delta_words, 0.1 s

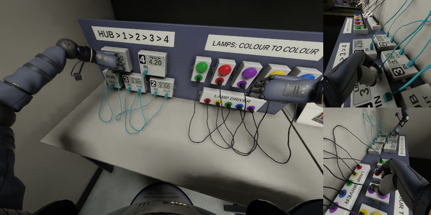R 347 264 296, 18 67 72, -97 0 25, 18, tips 15 24 124, 15 70 125, 7 44 74, -10 41 66, -21 39 60. L -226 300 559, 22 67 71, -96 4 26, 6, tips 16 -33 124, 15 -63 126, 7 -45 62, -10 -43 56, -22 -42 51. Base. Head 0 48. Camera 1322, 0 74 67, 100 0 0

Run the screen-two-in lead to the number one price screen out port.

R right 0 open 1t500500500i500499500m500500500r500500500l500500500 L right 0 open 5t500505500i500496499m500501503r500501502l500501502 B500500500
